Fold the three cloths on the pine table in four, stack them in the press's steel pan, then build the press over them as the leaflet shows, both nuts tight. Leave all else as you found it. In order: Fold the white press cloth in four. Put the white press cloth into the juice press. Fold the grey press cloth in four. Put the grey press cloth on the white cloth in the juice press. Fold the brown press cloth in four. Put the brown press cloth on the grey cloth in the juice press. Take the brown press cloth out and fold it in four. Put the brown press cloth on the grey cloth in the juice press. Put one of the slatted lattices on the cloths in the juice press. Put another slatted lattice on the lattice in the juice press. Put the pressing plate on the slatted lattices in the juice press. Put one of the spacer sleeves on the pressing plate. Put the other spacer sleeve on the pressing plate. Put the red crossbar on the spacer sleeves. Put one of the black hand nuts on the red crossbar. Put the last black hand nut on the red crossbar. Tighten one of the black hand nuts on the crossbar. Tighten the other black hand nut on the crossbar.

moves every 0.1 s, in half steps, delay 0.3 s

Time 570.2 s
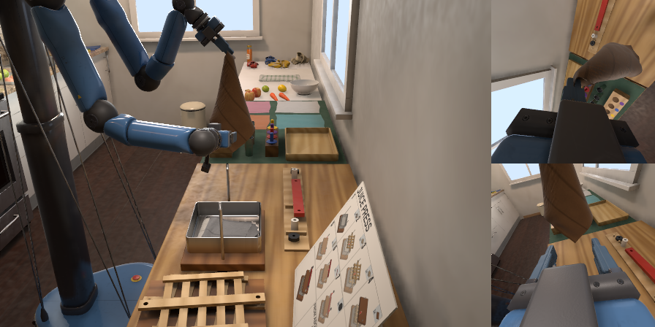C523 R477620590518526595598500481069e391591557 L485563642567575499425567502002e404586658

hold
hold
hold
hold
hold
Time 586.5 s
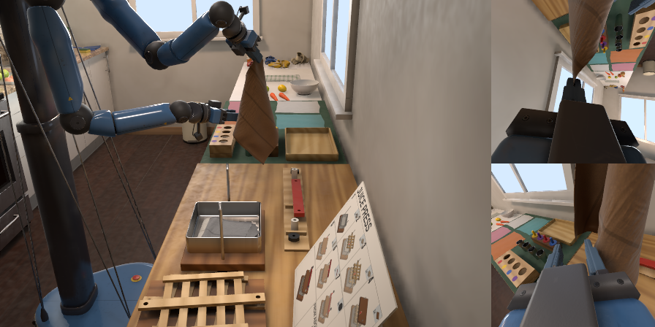C523 R489616631580524554556501417043e369596568 L508565621547567558422501562002e423560630

hold
hold
hold
hold
hold
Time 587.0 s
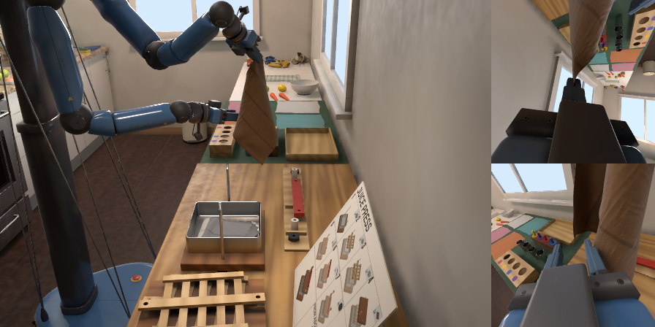C523 R489616631580524554556501417043e369596568 L508565621547567558422501562002e423560630

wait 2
R506502506
R514506509500500500496
R524508513
R531510518500500500494
R532512519
R532512519
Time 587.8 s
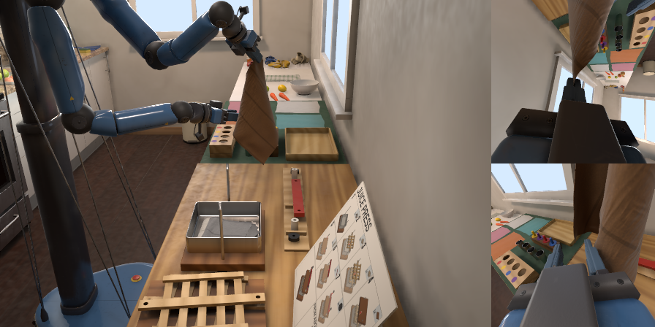C523 R491617632580524554556500417043e372596569 L508565621547567558422501562002e423560630

R532510519
R531510518500500500496
R522508515
R514506509
R507502504
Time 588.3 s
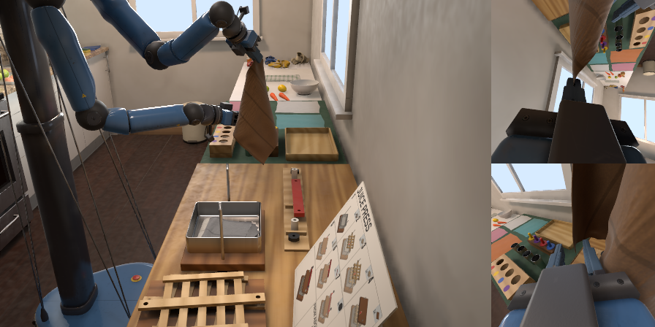C523 R500620637580524555556501417037e380594573 L508565621547567558422501562002e423560630

hold
hold
R499500499500500500466
hold
hold
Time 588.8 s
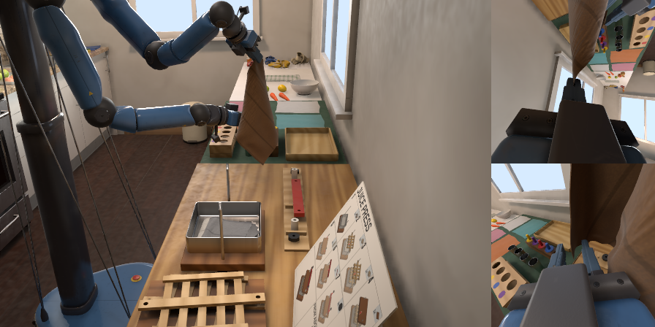C523 R504621639580524555556500417033e385593575 L508565621547567558422501562002e423560630

hold
hold
hold
hold
hold
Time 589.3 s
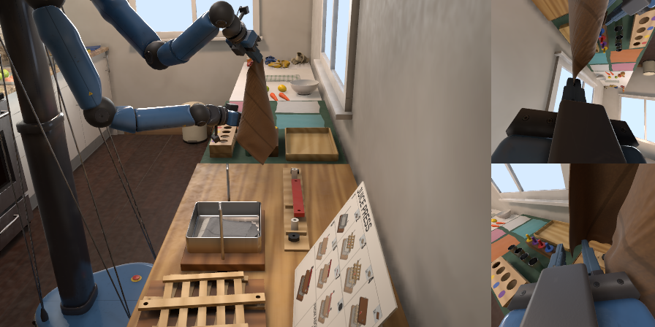C523 R504621639580524555556500417033e385593575 L508565621547567558422501562002e423560630

hold
hold
hold
hold
hold
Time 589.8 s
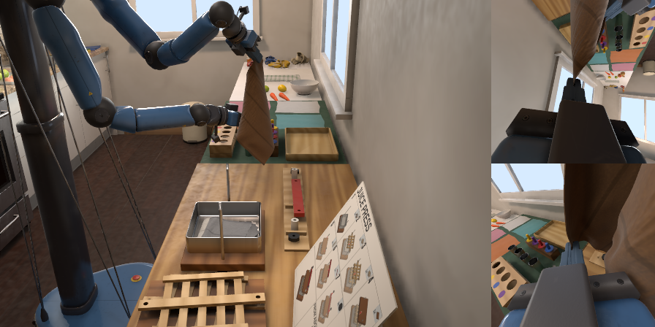C523 R504621639580524555556500417002e384593575 L508565621547567558422501562002e423560630

hold
hold
hold
hold
hold
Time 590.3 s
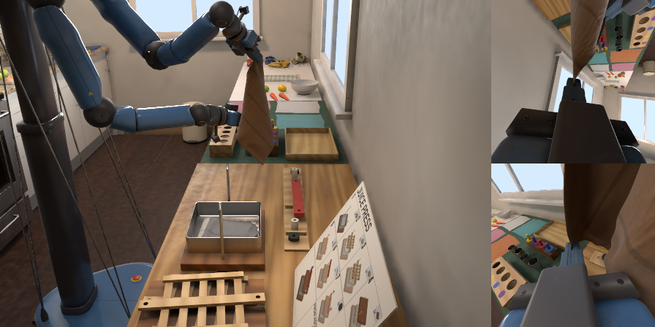C523 R504621639580524555556500417002e384593575 L508565621547567558422501562002e423560630

hold
hold
hold
hold
hold
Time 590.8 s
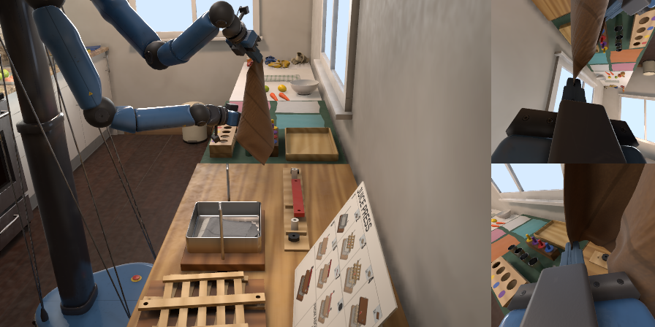C523 R504621639580524555556500417002e384593575 L508565621547567558422501562002e423560630

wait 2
R497498500 L497500503494496497500
R496500499499498501500 L496504504487492496500
R494500494499496501500 L491506506480488491500
R493498493499496501500 L490506507476486490500
R493498493497496503500 L489508508472484488500
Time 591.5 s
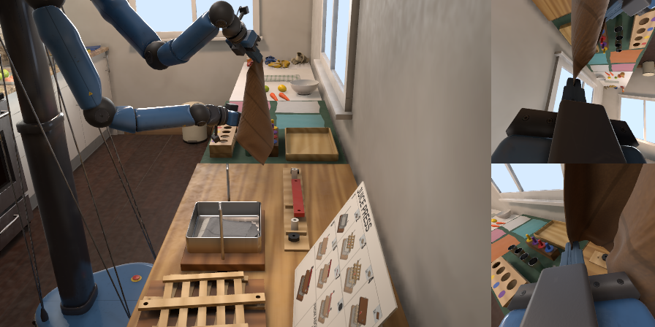C523 R503621639580524555556501417002e384593575 L508565622547568557420504560002e423561631

R493498493497494503500 L490508510471484487500
R493498493499494501500 L491508508471484487500
R492498491499494501500 L491510508471484487500
R493498490497494503500 L491508508471482487500
R493498490497496503500 L491508508471482487500
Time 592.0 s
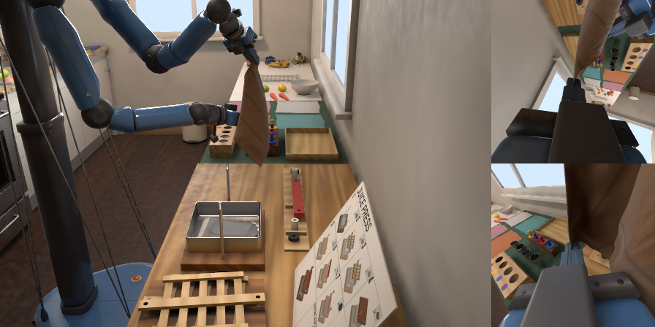C523 R502621637577527557560500420002e383594574 L506567623547575547415524547002e422565634

R493498490500496503500 L491508508471484487500
R492496489500494503500 L491508508471484487500
R492496489497494503500 L493508510471484487500
R493498490497494503500 L494508508471484487500
R493496490499494501500 L493508507469484485500
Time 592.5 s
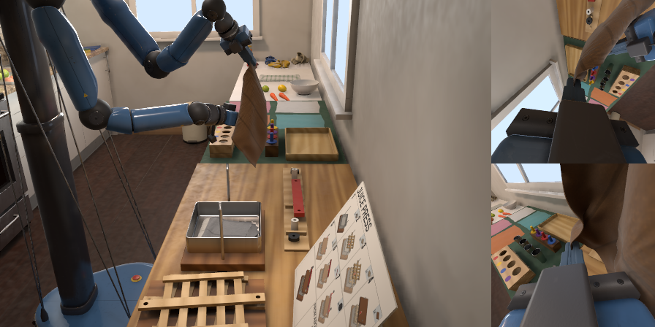C523 R500621635574530561563500423002e382594572 L503570625551580533414546523002e419571640

R492496489499494501500 L494508508469482485500
R492496489497494503500 L494508508471482487500
R492496489497494503500 L494508508472482488500
R493498487497494503500 L493508510473480492500
R493498487494492503500 L491508511475478500500
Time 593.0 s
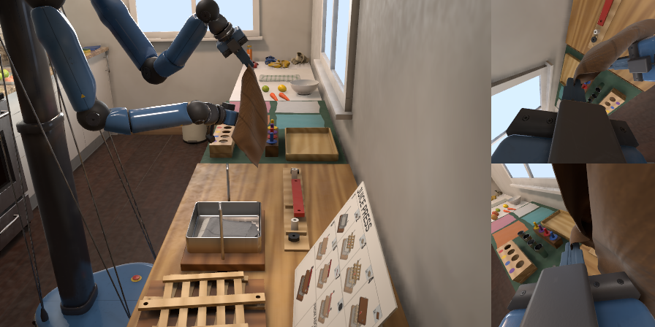C523 R498620631569533564568500427002e380594571 L501572628559579517421560491002e413578648

R493496487493490501500 L491510511473476504500
R493494484493492501500 L493512510474474505500
R493496484491492503500 L493512510474474505500
R492496486491490503500 L493510510474474505500
R493492484493490501500 L491510511473474504500
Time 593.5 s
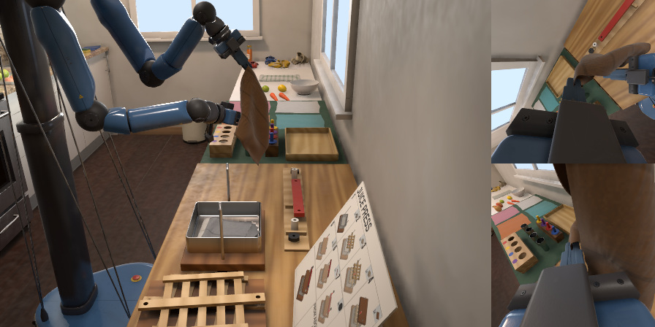C523 R496619628564537567573499431002e380594570 L499574630559580509427558463002e411580651

R493492484494492503500 L493512510473476504500
R492492483494492503500 L493512510474476505500
R492494483493492501500 L493510510473474507500
R493494484493490501500 L493510510474474505500
R493492481493490501500 L494510511474476505500
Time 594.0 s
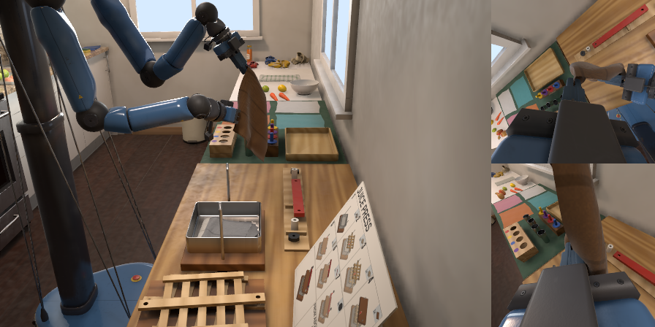C523 R494618623558543569578496438002e381594569 L498578633554584502438541433002e411582655

R493492481493492501500 L494510508473476504500
R493492484494492503500 L494510508476476504500
R494494491496494501500 L496506507486486503500
hold
L500498500
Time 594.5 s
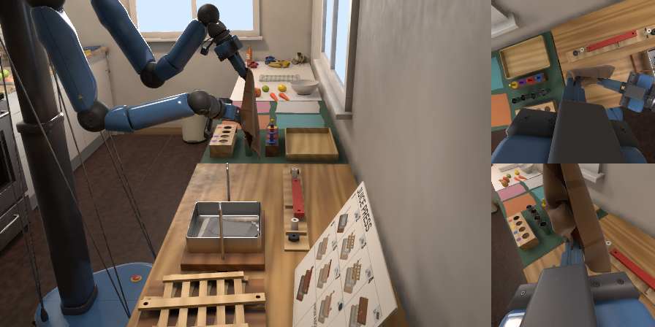C523 R492616618552548571583493445002e382594568 L496581636550586493456519412002e410583659

hold
hold
hold
hold
hold
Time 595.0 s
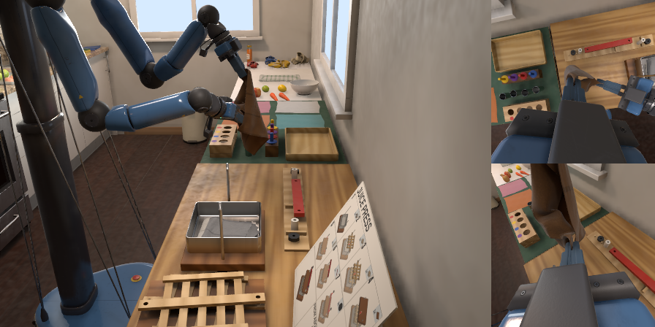C523 R491615617549550571584492447002e383594568 L495582637550586491461513409002e409584660

hold
hold
hold
hold
hold
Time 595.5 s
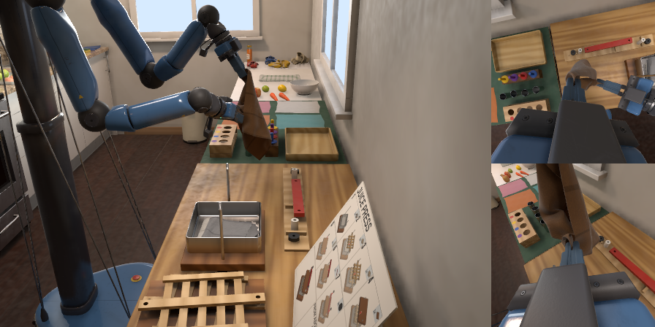C523 R491615617550550571584492447002e383594568 L495582637550586491461513409002e409584660

hold
hold
hold
hold
R497496491496496501500 L497504503487488501500
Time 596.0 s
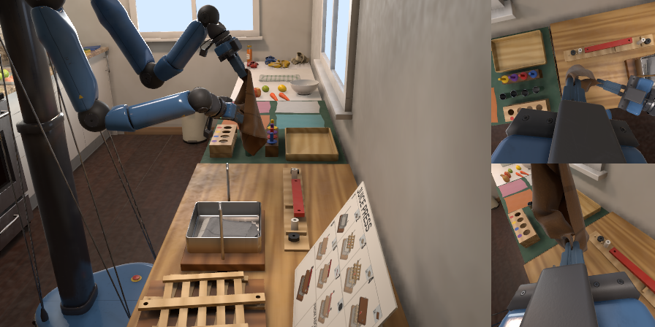C523 R491615617550550571584492447002e383594568 L495582637550586491461513409002e409584660

R495492486493494501500 L494508508476476504500
R493490484492494500500 L493510510474474508500
R492492483489494500500 L493510510474476511500
R493492481487494498500 L493508510476476512500
R493492481487496498500 L491508508474476514500
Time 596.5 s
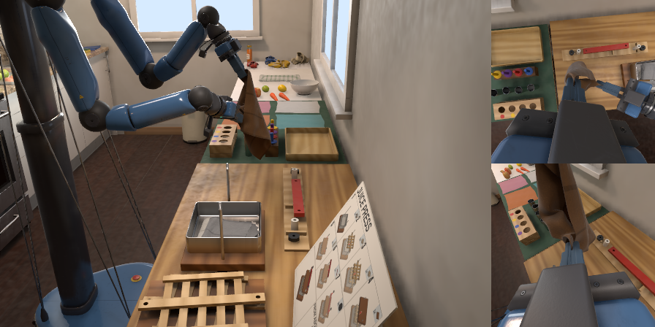C523 R491614616548552571586491449002e384594567 L495582637550586488469504405002e408585661

R495490480487496498500 L491508508474476514500
R495490480486496497500 L493506510476478512500
R495488480486496497500 L493506510476478512500
R493488481487494498500 L491506508476476515500
R493486481489494497500 L491506508476476515500
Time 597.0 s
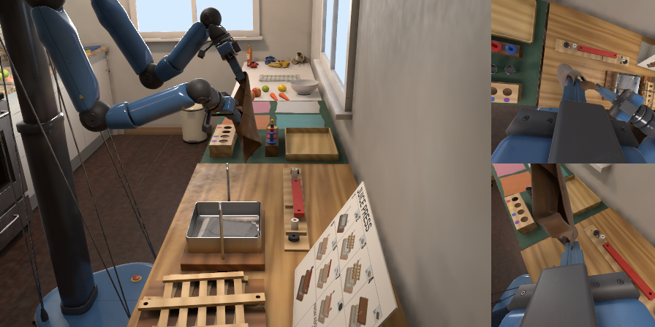C523 R489612610545560566588484455002e384594567 L493585640543587477496476403002e407586666

R493488481487496496500 L494506508476476512500
R495488483486496497500 L494506508476476512500
R493488481486496497500 L493506510474476514500
R495486483486496497500 L493506507474476514500
R493488484487496498500 L493506507476476512500
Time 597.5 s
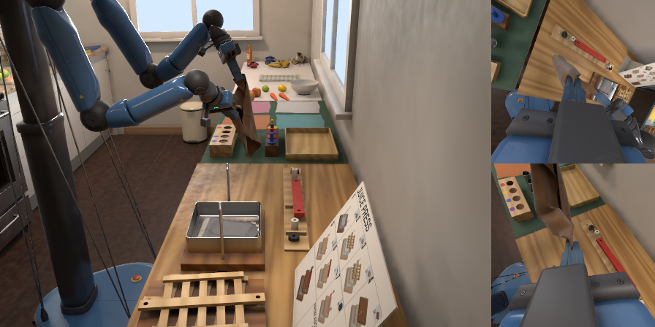C523 R487609604544567560589476461002e385593566 L491587643539586466522455413002e406587670

R495486486487496498500 L494506508476478512500
R495486486486496497500 L494506508474478514500
R493488487482496495500 L493508507474480517500
R493490487479498495500 L490508504476482518500
R493488487476500495500 L489508505474484519500
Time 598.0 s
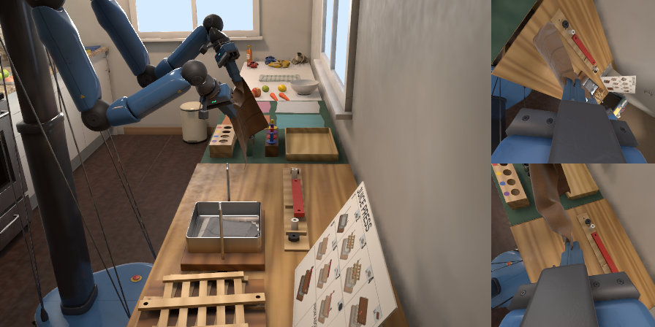C523 R486605600544572554590470467002e386593566 L489589645537581455543442431002e403588673

R495486486473500495500 L489508505473486521500
R495488486473500495500 L491508506473488521500
R495488486472500494500 L491508506473488521500
R493486487472500494500 L490508504473488521500
R493486487472500494500 L490508504473488521500
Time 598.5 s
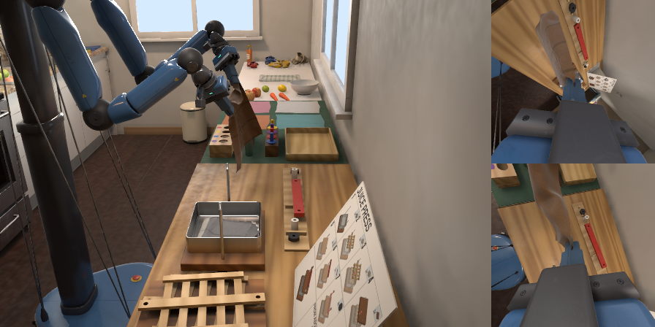C523 R484602596547580538588460476002e387593568 L487591646532574441564437456002e400589676

R493484487472500494500 L490508504473488521500
R492484489473500495500 L490508504471488519500
R493486490475500497500 L490508504476488518500
R494488491477502497500 L491508503480490517500
R497490494483502497500 L494504503484492512500
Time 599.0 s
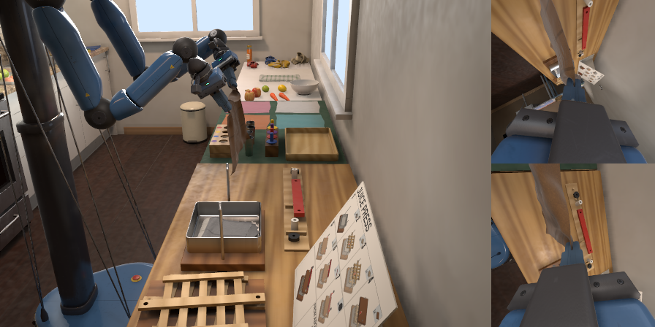C523 R482598592552584514586449490002e387593571 L484594647526561425581444483002e396590679

R499492496489500497500 L496502501487494510500
L497502500
R499500499499500499500
hold
hold
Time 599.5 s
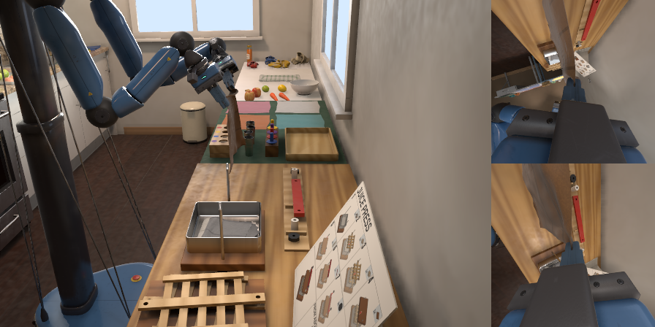C523 R481595591554584500584446497002e387593573 L482595648525551418588453497002e394591680

hold
hold
hold
hold
hold
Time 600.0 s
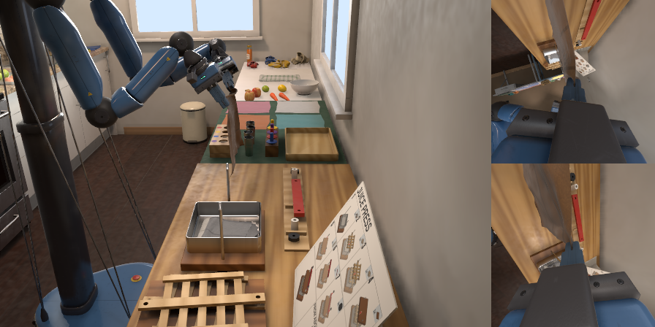C523 R481595590555584499584445498002e387593573 L482595648525551418588453498002e394591680

hold
hold
hold
hold
hold
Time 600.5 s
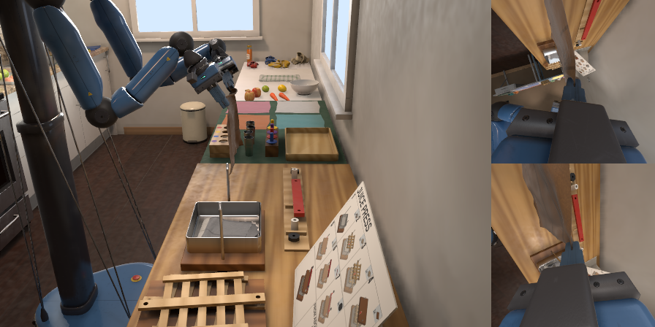C523 R481595590555584499584445498002e387593573 L482595648525551418588453498002e394591680

hold
hold
hold
hold
hold
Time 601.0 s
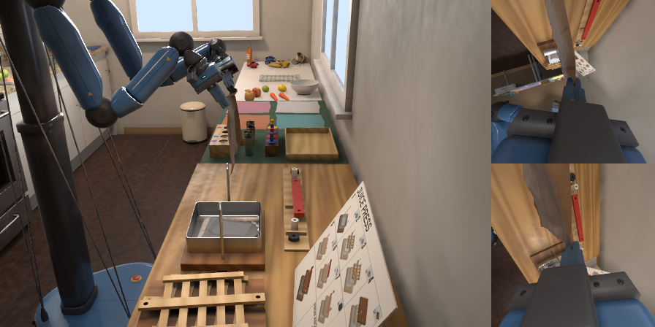C523 R481595590555584499584445498002e387593573 L482595648525551418588453498002e394591680

hold
R497498500 L497500500
R482502498499500499500 L483502503500498497500
R465506498499500496500 L465506504502498493500
R448510498500500494500 L448508506502498487500
R436512495499500493500 L438512507502498484500
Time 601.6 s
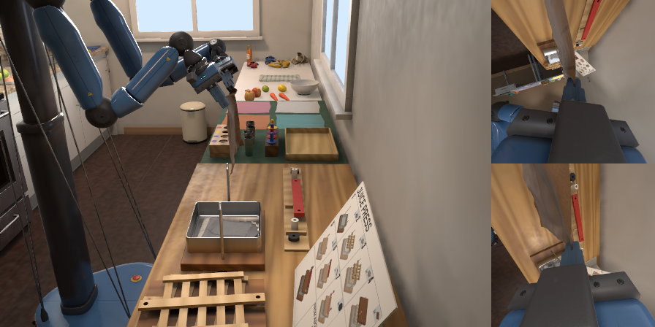C523 R480596590555584499584445498002e385593572 L481596648526551418588453498002e392592680

R434514495500500492500 L433514506503498483500
R434518497500500492500 L435516504505498485500
R438520499499500493500 L438520505503498489500
R441522499499500496500 L441524505502498493500
R443524499500500497500 L442524503501500496500
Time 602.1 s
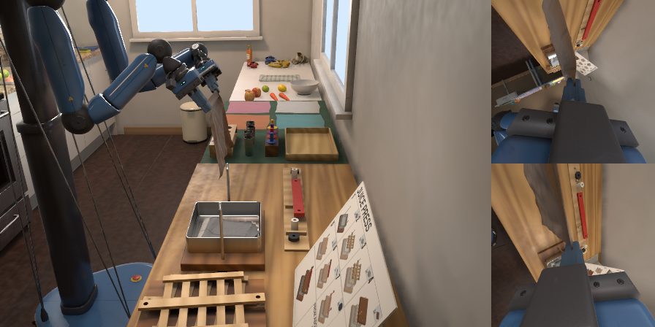C523 R463599590561580499580439498002e365596566 L464599650534549420581441498002e372596675

R443526499500500497500 L445524503501500496500
R452526499499500496500 L455526502500500497500
R466526499 L467526501
R487530498499500501500 L486530503
R504534499500500506500 L506534503501500504500
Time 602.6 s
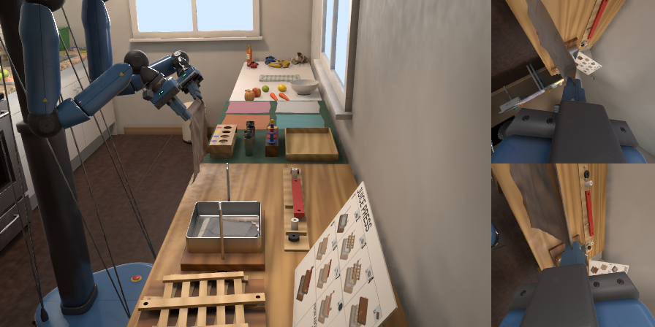C523 R448606590564577499577436498002e346594557 L449606650537548420577437498002e354595669

R518536499501502507500 L520534503501500507500
R527536499498502507500 L527534502501500507500
R531532498498500507500 L531532501501498507500
R534526498500500508500 L535526502500498508500
R538522496500500508500 L538522502500500508500
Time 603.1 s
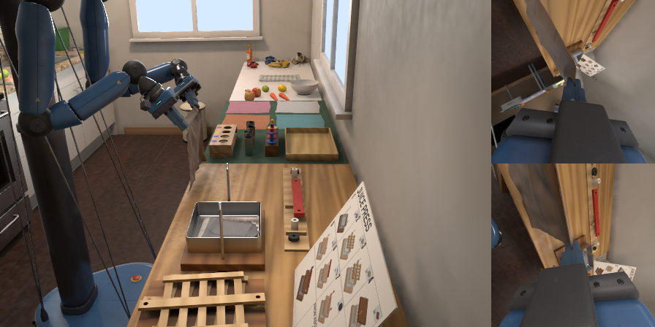C523 R448614590561579499579439498002e344593556 L449614650535549420579439498002e354595669

R545518498500500508500 L545520501503500509500
R552518497500500508500 L554516501501498510500
R557518498500502508500 L559516501501498510500
R557516498498502510500 L559516501501500510500
R555516497498500510500 L557516501500500508500
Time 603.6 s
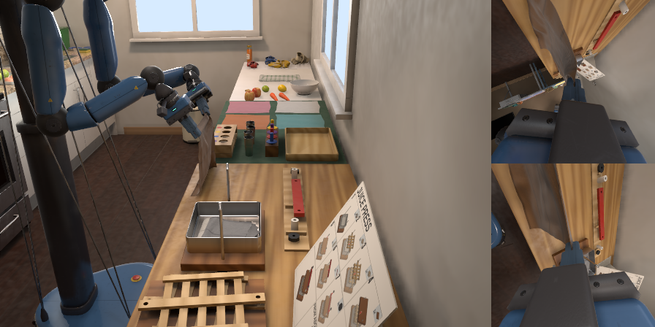C523 R458620590555584500584445498002e354596562 L459621650531551420584446498002e364596673

R552516497500500508500 L552516500501498507500
R552516497500500508500 L551516501503498509500
R551516495500500508500 L551516501501500510500
R551518495500500508500 L552518500500500508500
R551518498500500508500 L552518500501498507500
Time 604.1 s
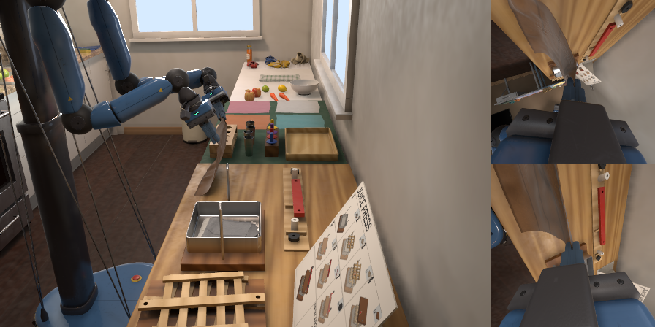C523 R473625589548588499588452498002e370596568 L474626650527554420588453498002e379595677

R550518497500500508500 L551518501503498509500
R547520497500500508500 L548518501501500510500
R544520497500502508500 L545520501501500510500
R542520498500502508500 L542520501501498510500
R541520496500500508500 L542520501503498509500
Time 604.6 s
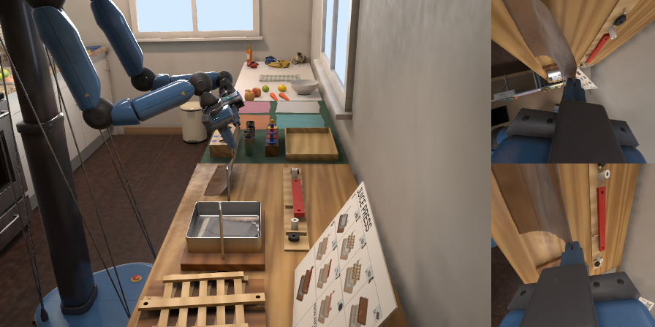C523 R487631589540591500591460498002e385593571 L488631649523556420592460498002e395591680

R538518496500500508500 L537518501501500507500
R533516496498500507500 L531516501501500507500
R524512496500500506500 L525514500
R517508497 L517508500501500504500
L507502502
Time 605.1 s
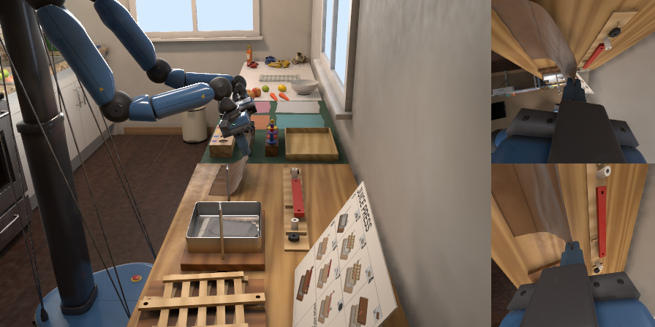C523 R498637589533594500594467498002e399589573 L499637649518557420594467498002e411584682

hold
L500498500
hold
hold
hold
